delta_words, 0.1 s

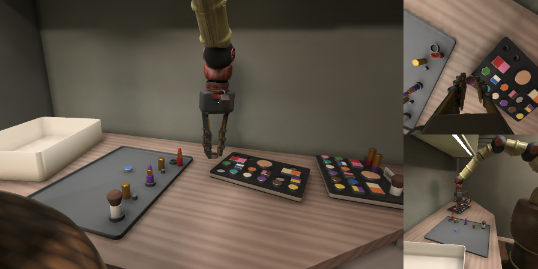R 44 269 679, -1 100 0, 97 1 23, 24. Base. Camera 350, 1 31 95, 100 -2 0

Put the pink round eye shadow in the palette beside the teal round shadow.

R right 20 down 18 near 12 ccw 2 tipright 1 close 8 B500500500
